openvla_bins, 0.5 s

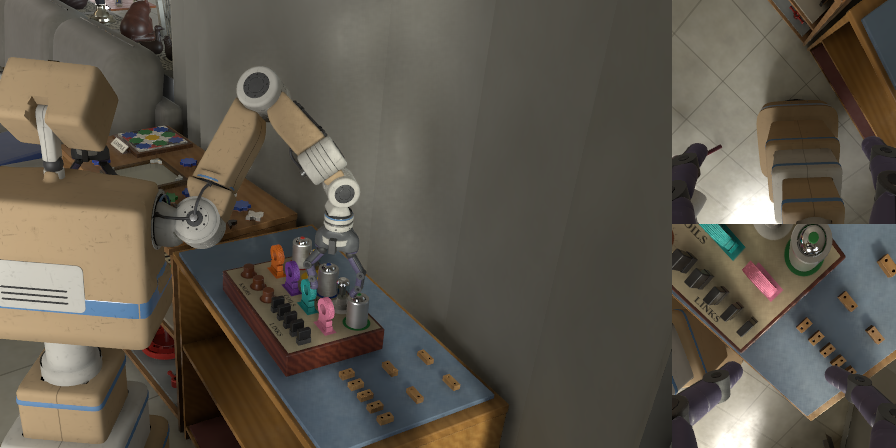R -5 135 1572, -6 89 46, 96 18 -22, 70, tips 0 -43 146, 0 43 146. L -611 -75 1864, -6 89 46, 100 8 -2, 126, tips 0 75 146, 0 -74 147. Base. Camera 1079, 6 -89 -46

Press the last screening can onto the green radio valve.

done
